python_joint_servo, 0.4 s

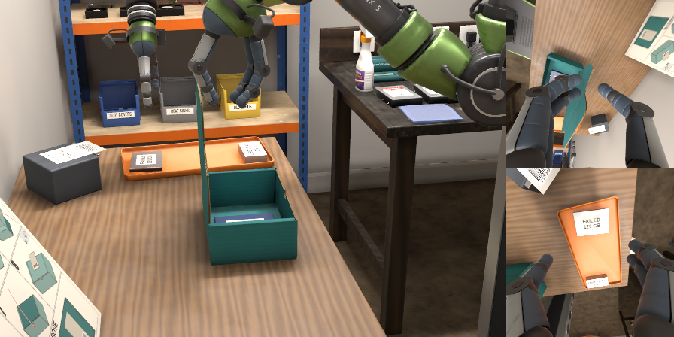R joints 19 34 60 37 -106 78, 631 -343 173, -2 -3 -100, 2 -100 3, 111, tips 0 -65 145, 12 64 147, -12 64 147. L joints -16 -1 132 -25 -89 -151, 481 162 310, 14 0 -99, 92 37 13, 24, tips 0 21 146, 12 -20 147, -12 -20 147. Torso joints 781. Base. Camera 513 1135 596, -6 -92 -38, -100 8 -2
right.servo_j([0.325, 0.591, 1.054, 0.650, -1.855, 1.360])
right.gripper.move(0.111)
right.move_thumb(0.000, -0.065, 0.145)
right.move_index(0.012, 0.064, 0.147)
right.move_middle(-0.012, 0.064, 0.147)
left.servo_j([-0.275, -0.020, 2.307, -0.436, -1.555, -2.630])
left.gripper.move(0.024)
left.move_thumb(0.000, 0.021, 0.146)
left.move_index(0.012, -0.020, 0.147)
left.move_middle(-0.012, -0.020, 0.147)
torso.move(0.781)
base.move(0.000, 0.000, 0.000)

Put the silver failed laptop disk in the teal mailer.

right.servo_j([0.345, 0.617, 1.010, 0.651, -1.845, 1.304])
right.gripper.move(0.112)
left.servo_j([-0.275, -0.019, 2.306, -0.437, -1.556, -2.630])
left.move_thumb(0.000, 0.021, 0.145)
